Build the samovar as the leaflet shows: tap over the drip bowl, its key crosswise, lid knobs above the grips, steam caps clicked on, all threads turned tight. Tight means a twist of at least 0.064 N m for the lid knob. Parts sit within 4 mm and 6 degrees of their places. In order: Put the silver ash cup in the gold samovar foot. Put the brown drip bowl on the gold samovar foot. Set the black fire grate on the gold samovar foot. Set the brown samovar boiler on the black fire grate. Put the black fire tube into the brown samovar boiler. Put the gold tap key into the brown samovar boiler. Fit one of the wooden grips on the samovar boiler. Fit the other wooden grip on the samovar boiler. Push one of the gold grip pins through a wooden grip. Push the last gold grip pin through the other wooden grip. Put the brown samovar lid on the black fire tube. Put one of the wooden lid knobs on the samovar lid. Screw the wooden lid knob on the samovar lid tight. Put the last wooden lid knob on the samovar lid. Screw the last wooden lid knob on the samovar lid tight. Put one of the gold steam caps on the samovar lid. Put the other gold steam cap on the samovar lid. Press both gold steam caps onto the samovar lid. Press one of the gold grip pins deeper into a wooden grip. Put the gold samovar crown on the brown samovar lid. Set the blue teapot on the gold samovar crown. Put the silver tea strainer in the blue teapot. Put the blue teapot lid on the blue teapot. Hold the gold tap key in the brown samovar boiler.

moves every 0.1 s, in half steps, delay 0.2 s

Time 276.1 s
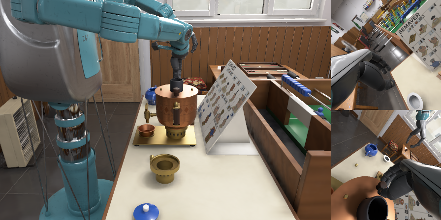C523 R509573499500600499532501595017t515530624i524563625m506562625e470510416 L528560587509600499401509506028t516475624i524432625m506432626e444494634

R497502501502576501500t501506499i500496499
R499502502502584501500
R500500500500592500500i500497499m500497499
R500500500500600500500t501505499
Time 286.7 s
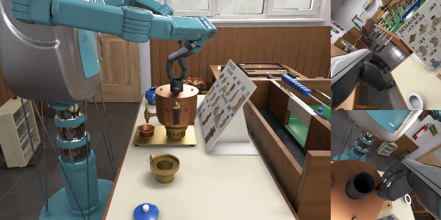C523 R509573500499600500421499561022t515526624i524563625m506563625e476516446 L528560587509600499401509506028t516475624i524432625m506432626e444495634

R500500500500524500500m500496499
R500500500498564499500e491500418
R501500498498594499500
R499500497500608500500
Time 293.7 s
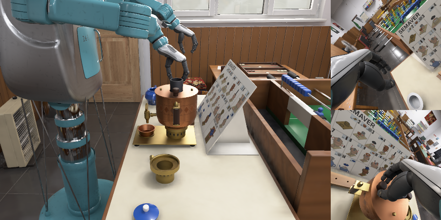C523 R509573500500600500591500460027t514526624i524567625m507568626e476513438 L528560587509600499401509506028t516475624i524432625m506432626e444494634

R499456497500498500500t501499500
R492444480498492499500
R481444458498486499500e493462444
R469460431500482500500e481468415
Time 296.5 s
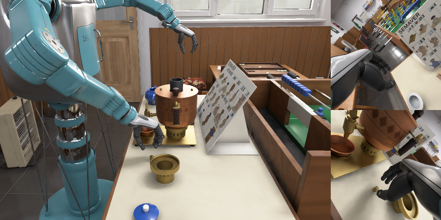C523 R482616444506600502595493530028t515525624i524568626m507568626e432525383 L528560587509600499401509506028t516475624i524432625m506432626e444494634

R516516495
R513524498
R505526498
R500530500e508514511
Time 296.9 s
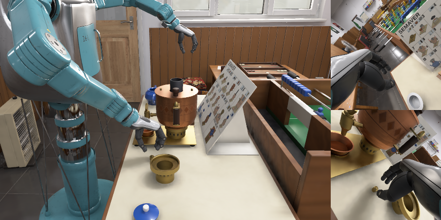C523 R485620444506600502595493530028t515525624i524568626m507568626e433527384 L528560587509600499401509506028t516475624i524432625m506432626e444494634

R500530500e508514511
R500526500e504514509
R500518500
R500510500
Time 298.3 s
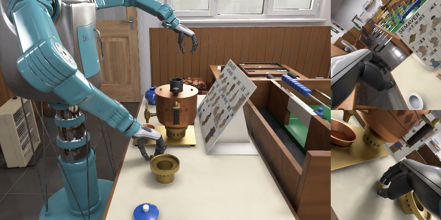C523 R485627444506600502595493530015t515532625i524562626m507563626e435531387 L528560587509600499401509506028t516475624i524432625m506432626e444494634

Rt501513496i498493498m499494498
R500496500i499494498
R500490500i499492498m500497499
R500478500m500497498
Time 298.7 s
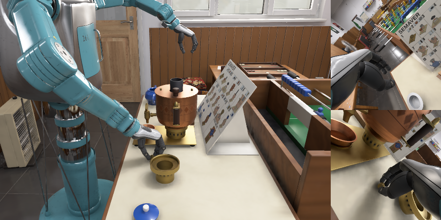C523 R485627444506600502595493530008t515536624i524560626m506557624e435531387 L528560587509600499401509506028t516475624i524432625m506432626e444494634

R500468500t502508498i498493498m500498499
R500460500t502507498i498494498m500499500
R500458500t502506498
R500472500502500501500t502505499i499495499
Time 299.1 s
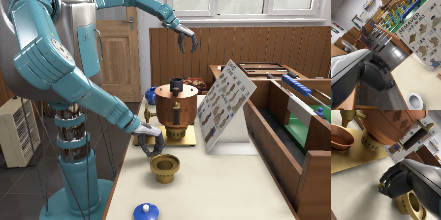C523 R485622444506600502595493530008t514535624i524559626m506557624e434527385 L528560587509600499401509506028t516475624i524432625m506432626e444494634

Rt502504499i500496499m500500499
hold
Rt501504499m500501500
hold
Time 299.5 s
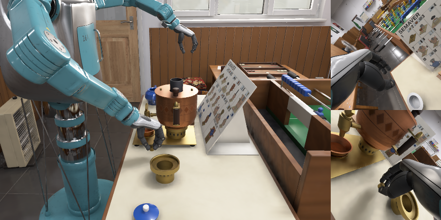C523 R485617444506600503595493530009t515535624i524560626m506557624e433525384 L528560587509600499401509506028t516475624i524432625m506432626e444494634

hold
R493478510500492500500m500499500
R483454518500486500500
R476432528500478500500e495458484
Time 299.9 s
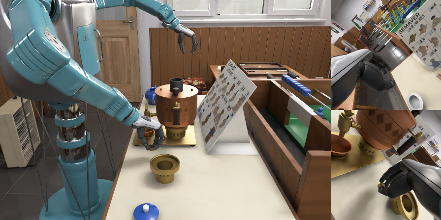C523 R484615444506600503594493532009t515535624i525559626m506558624e433524383 L528560587508600499401509506028t516475624i524432625m506432626e444494634

R471420534500474500500e495450484
R470412540500470500500
R471408546499470502500
R476410553499470502500t502504499
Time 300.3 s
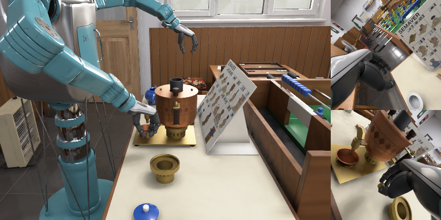C523 R479602450506600504589493546009t515535624i525559626m506557624e431515380 L528560587509600499401509506028t516475624i524432625m506432626e444494634

R482412559500468500500
R495416565500468500500
R505420571499470502500e562448528
R520426574499470502500e575436542
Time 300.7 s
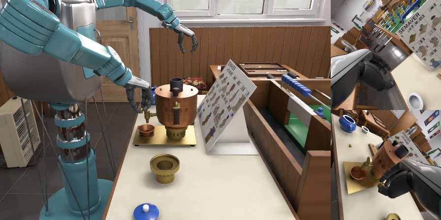C523 R475580464505600504574493567009t515534624i525559626m506557624e435506380 L528560587509600499401509506028t516475624i524432625m506432626e444494634

R532430571500468500500
R548434566500468500500
R559442559502470501500
R564470550502472501500
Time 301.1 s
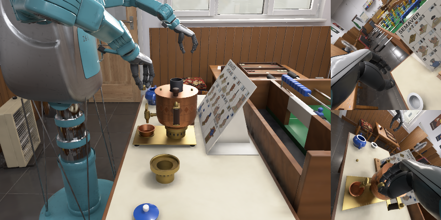C523 R481565478504600504556494582009t515534624i525559626m506557624e450492391 L528560587509600499401509506028t516475624i524432625m506432626e444494634

R561502539500474500500e547484557
R540532523500480500500
R514548507500486500500
R500536500
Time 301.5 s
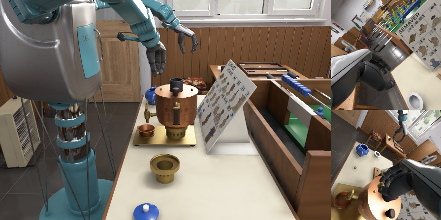C523 R493563487502600505542494591009t515534624i525559626m506557624e460486402 L528560587509600499401509506028t516475624i524432625m506432626e444494634

hold
hold
hold
R500504491503500499500
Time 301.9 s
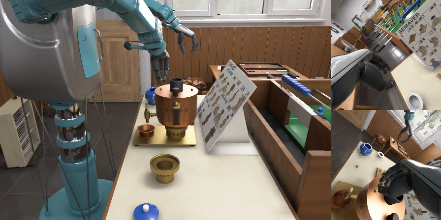C523 R493569487502600505538495592009t515534624i525559626m506557624e461488403 L528560587509600499401509506028t516475624i524432625m506432626e444494634

R500508487e491516484
R498514490e492522485
R500514496e498522495
R501512498e502514501
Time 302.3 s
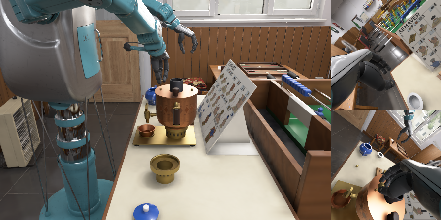C523 R493570485503600506538493592009t515534624i525559626m506557624e460491400 L528560587509600499401509506028t516475624i524432625m506432626e444494634

R500514500e501512498
R500512500
R500510500
R497510501
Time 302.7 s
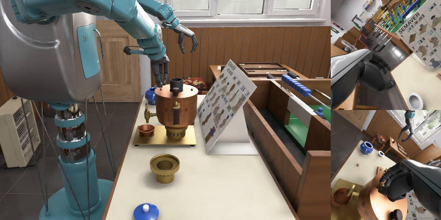C523 R493573485503600506538493592009t515534624i525559626m506557624e460494400 L528560587509600499401509506028t516475624i524432625m506432626e444494634

R500508500
R500506500
R500504500
hold
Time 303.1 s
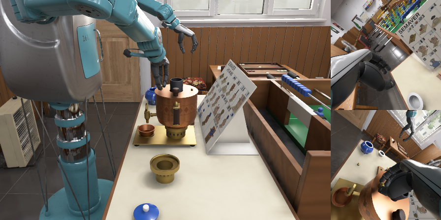C523 R493575485503600506538493592009t515534624i525559626m506557624e460495400 L528560587509600499401509506028t516475624i524432625m506432626e444494634

hold
Rt501503499i499497499 L489512487500504500500
Rt500501500i500499500 L476526473500510500500
Rt500499500i500501500m500501500 L462540461500514500500
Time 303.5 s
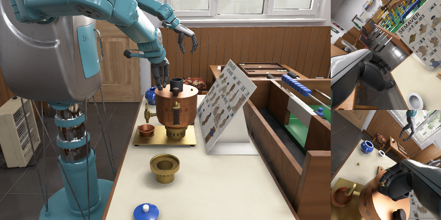C523 R493575485503600506538493592009t515534624i525559626m506557624e460495400 L527560587509600499401509506028t516475624i524432625m506432626e444495634

R500496500t500499500i500501500m500502500 L455548453500518500500
R500476500t500498500i500502500m500503500 L449554446500520500500
R501452498500504500500t500497500i500503500m500503500 L445558441499522502500
R510434490500514500500t500496500i500506500m500505501 L443560440499522502500
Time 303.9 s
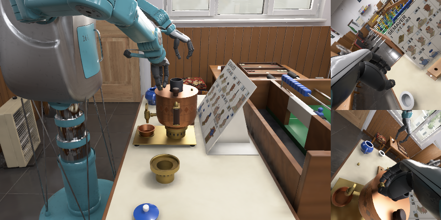C523 R493573485503600506538493592012t515533624i525561626m506559624e460494400 L518571577508600499402509519028t516475624i524432625m506432626e445499634

R526428477500524500500i499504500 L443560440500522500500
R548440457500530500500m500504501e475470480 L443558440500522500500
R566458440500532500500i499500499e473478479 L443556440499522502500e523528483
R571460434502532501500t500499500e475482480 L442554438499522502500
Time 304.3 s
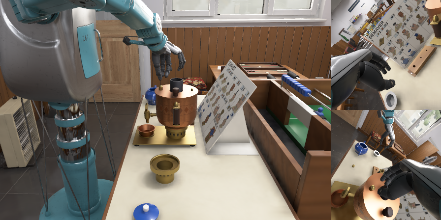C523 R498559480504600506551493586021t515529624i524566626m506564625e455488396 L505583564508600497406508534028t516475624i524432625m506432626e448505632

R568452436503532499500 L441552437500524500500
R563444441501532498500 L441548437500524500500
R560442446499530497500 L439544436500522500500
R552452453500526500500 L439544436500522500500
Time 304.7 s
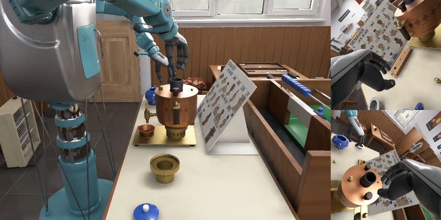C523 R511551468505600506568492573022t515529624i523566625m506565625e450484392 L494593553507600496412508548028t516475624i524432625m506432626e453513627

R540464462500520500500 L444550439499522502500e527544462
R522478480 L458562455499520502500e521544464
L472574472500518500500e511546470
R500500500 L486570488500514500500
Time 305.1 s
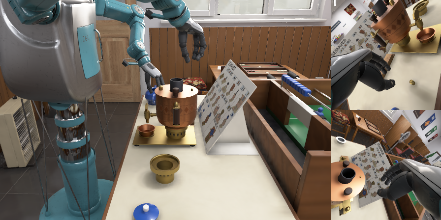C523 R521541459506600506579492561022t515528624i523566625m506565625e449482392 L481606539505600495422507562028t516475624i524432625m506432626e458523620

L495556497500510500500
L500532500
hold
hold
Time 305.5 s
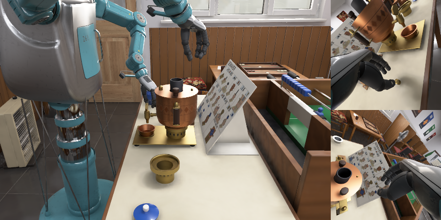C523 R521541459506600505579492561022t515528624i523566625m506565625e449482392 L480617537505600495427507568028t516475624i524432625m506432626e458530617

hold
L504504505500498500500
L508510506500496500500
L506518506
L502524501
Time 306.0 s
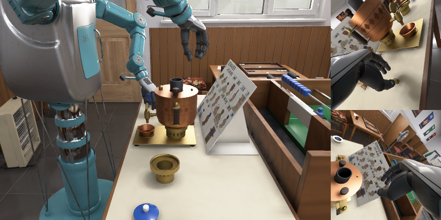C523 R521541459506600505579492561022t515528624i523566625m506565625e448482392 L481618538505600495426507567028t516475624i524432625m506432626e457530617

L500530500
L498532499
L500526500
L500518500
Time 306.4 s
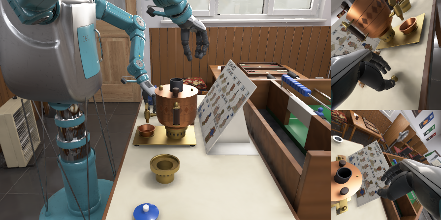C523 R521541459506600505579492561022t515528624i523566625m506565625e449482392 L481624538505600495426507567028t516475624i524432625m506432626e456534615

L500510500
L500506500
hold
hold
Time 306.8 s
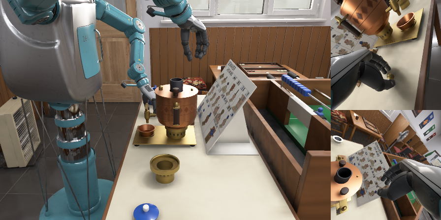C523 R521541459506600505579492561022t515528624i523566625m506565625e449482392 L481627538505600495426507567028t516475624i524432625m506432626e456536614

hold
Lt499495500i500505500m500506500
Lt499490500
Lt500496500i500505500m500506500
Lt500496500i500506500m500505500
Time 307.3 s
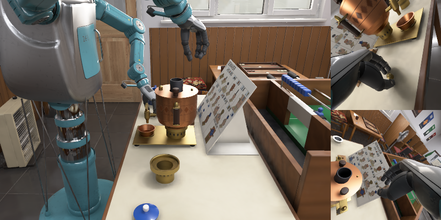C523 R521541459506600505579492561022t515528624i523566625m506565625e449482392 L481627538505600495426507567020t515470624i524435626m506436626e456536614

Lt500501500i500501500m500501500
Lt501493498i500503499m500503498
Lt500498500i500503500m500502500
Lt500497499i500502499m500502499
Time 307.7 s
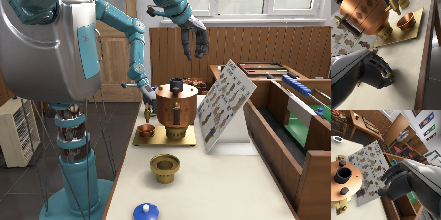C523 R521541459506600505579492561022t515528624i523566625m506565625e449482392 L481627538505600495426507567011t515466624i524439625m506441625e456536614

Lt501491497i499506498m500505498
Lt502482494i498509497m500508496
L500498500t502484494i498508497
L500492500i498509497
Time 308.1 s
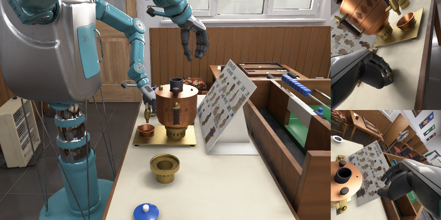C523 R521541459506600505579492561022t515528624i523566625m506565625e449482392 L481627538505600495426507567008t515464623i524441625m506443624e456536614

L500484500t501487495m499506498e508484502
L500474500t500493498i499506498m499503499
L500464500
L499458502t501493498
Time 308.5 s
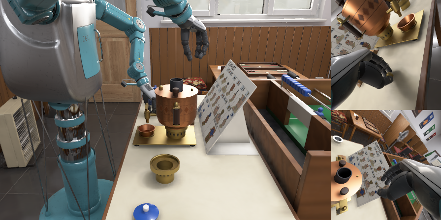C523 R521541459506600505579492561022t515528624i523566625m506565625e448482392 L481624538506600495426507567007t515464623i524440625m506443624e457533615

L500464500i499505499
Lt501493498m500502499
hold
L500500500
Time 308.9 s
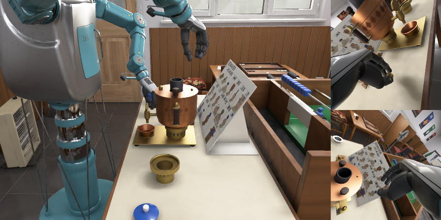C523 R521541459506600505579492561022t515528624i523566625m506565625e449482392 L481617538505600495426507567008t515465624i524440625m506443624e457529617

Lt501494498i499504498
R499506493500504500500 L502486496m501501500
R500518479500512500500 L508464489500502500500t501495499
R499530463500518500500 L517442482500506500500t501493499e524456497
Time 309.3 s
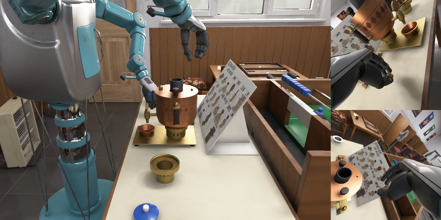C523 R521542458506600505580492560022t515528624i523566625m506565625e448482392 L481616538505600495426507567008t515465623i524440625m506443624e457529617

R497542451500524500500 L520424475499508502500t501492498i499505499m500503499e531442494
R496548444500528500500 L523412469499510502500e532432490
R495552441500530500500 L524406467500510500500t501494498m500502499e533428486
R496550444500528500500e478536477 L528406465500510500500t500495498e532422483
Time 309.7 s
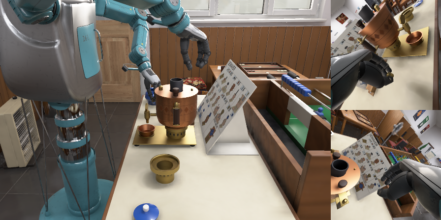C523 R521550449507600504588492546022t515528624i523566625m506565625e445485388 L485601533505600494430507571008t515465624i524440625m507443625e463518616

R497544451500524500500e481536481 L530410461500510500500t500496499i500504499m500501500e531424471
R500528466500516500500e489520487 L534412457500510500500i500503499
R499512484e496510495 L537416452500510500500t501496499
L542422446500508500500
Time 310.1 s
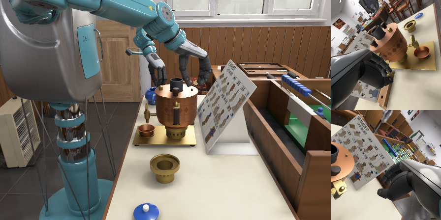C523 R520559439508600503595492530022t515528624i523566625m506565625e441491384 L491582525505600494435507576009t515465624i524441625m507442625e470501611

L548430439500508500500
L551438434499510502500t501497499m500501499
L554446429499510502500
L557454426500510500500i499502499
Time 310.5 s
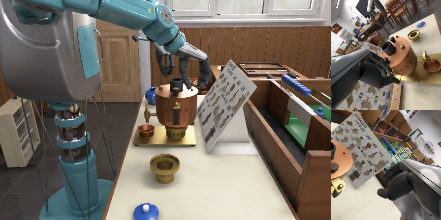C523 R520559438508600503595492530022t515528624i523566625m506565625e440492384 L500567512504600494440507580009t515465624i524441625m507442625e475486598

L558462424500510500500t501496499i499503499e515466417
L562468422498508499500t501495499e516498427
L563476420498508499500t501494498e520532436
L555498427498510499500t501493498i499504499m500502500e522560446
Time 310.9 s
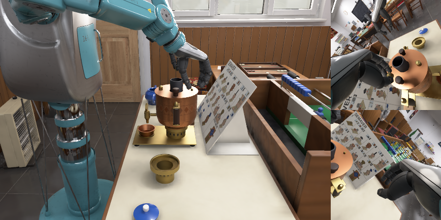C523 R520559438508600503595492530022t515528624i523566625m506565625e440491384 L513558496503600494446507584009t515466624i524440625m507442625e478478580

L544532442500510500500t501492497i499505498m500502499e519574451
L529556463500508500500t501492498i499506498m499503499
L513562484
L504548497498502499500t501492497
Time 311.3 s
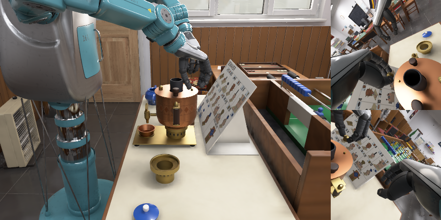C523 R520559438508600503595492530022t515528624i523566625m506565625e441491384 L522562483502600493452507587008t515464623i524440625m506442625e482492570

Lt501491497
L499506502i499507498m500503498
R500500500
hold
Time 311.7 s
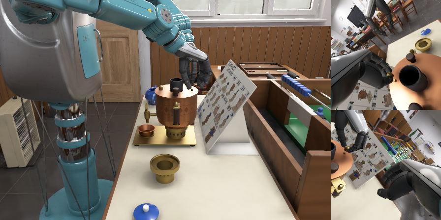C523 R520559438508600503595492530022t515528624i523566625m506565625e440491384 L522568482503600492453508588007t515464623i524440625m506443625e482497569

L501504503501500498500
L502508508500500496500
L502512508500500496500
L502514505
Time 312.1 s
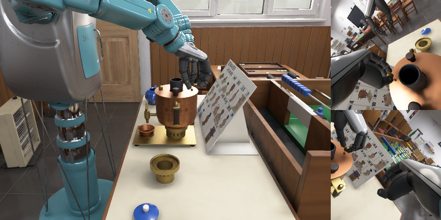C523 R520559438508600503595492530022t515528624i523566625m506565625e441491384 L523569483504600493453508588007t515464623i524441625m506443624e482496569

L501516503
L500514500
L500510500501500498500e502516501
L500510500e501518503
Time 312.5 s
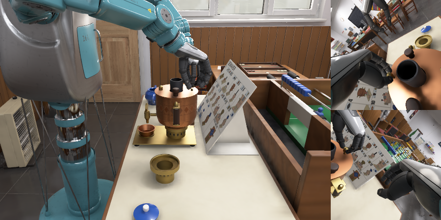C523 R520559438508600503595492530022t515528624i523566625m506565625e441491384 L523572484505600493453509588007t515464623i524441625m506443624e482498569

L500510500e500516504
L500508500e500510500
L500508500e501506498
L500506500
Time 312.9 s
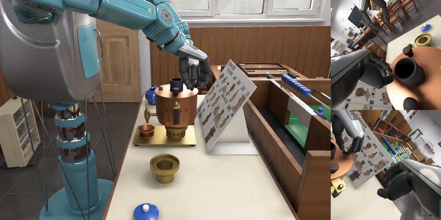C523 R520559438508600503595492530022t515528624i523566625m506565625e440492384 L523575484506600493453509588007t515464623i524441625m506443624e482501570

hold
hold
Lt502491498i498508498m500503500
hold
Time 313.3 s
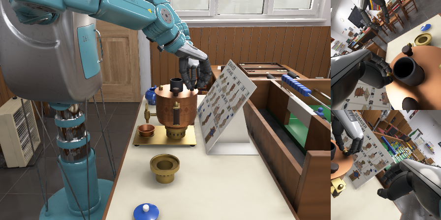C523 R520559438508600503595492530022t515528624i523566625m506565625e440492384 L523575484506600493453509588007t515464623i524441625m506443624e483501570

hold
R479502505500494500500t500505500i500496500m500495500 Lt501495498i499504498m500501499
R458504512500484500500 Lt500500499i500500499m500500499
R437504516500476500500t500505500i500496500m500495500 Lt500501500i500499500m500499500
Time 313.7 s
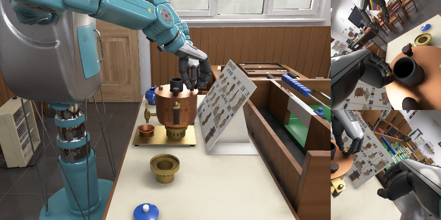C523 R517559439508600503594492533018t515531624i523564625m506563625e440492383 L523575484506600493453509588008t515465624i524441625m506443625e483501570

R425504526500472500500t500504500i500496500m500495500 L500498500t500501500i500498500m500498500
R419506541499468502500t500504500i500496500 L500482500t500502500i500498500m500497500
R424508555499464502500i500496500e488498493 L500462500500504500500t500503500i500497500m500497500
R432506568499464502500t500503499i500499500m500498499e504492505 L496452495501514503500t500504500i500496500m500496500
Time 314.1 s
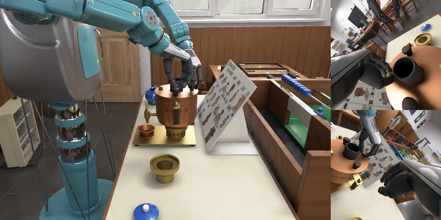C523 R502560446507600504585492552007t515536624i524559625m506557625e432494379 L523573484506600493453509588013t515467624i524438625m506440625e483501570

R443504581500464500500t501508497i500497499m500495498e524490515 L491456491501524503500m500496500
R458500588501464503500t500501500i500499500m500499500 L491488491501526503500
R471492593501464503500t500504499i500498499m500498499 L496516495501522503500t501502500m500498500
R487484597499464502500t501506498i499496499m500498499 L498520499i499500500
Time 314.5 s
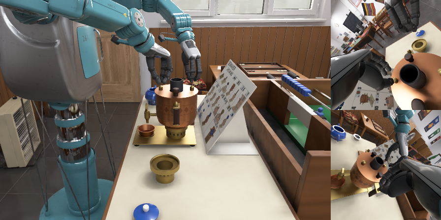C523 R491561463505600505568493573000t515540623i524556625m506554625e437492382 L521567482503600493467507594020t515470624i524435625m506436625e482500571

R500486595500464500500t500497501i500500501m500502501 L500506500499504502500t500501501
R509504586502466501500e572480565 Lm501499501
R511528569502468501500
R508544540500474500500
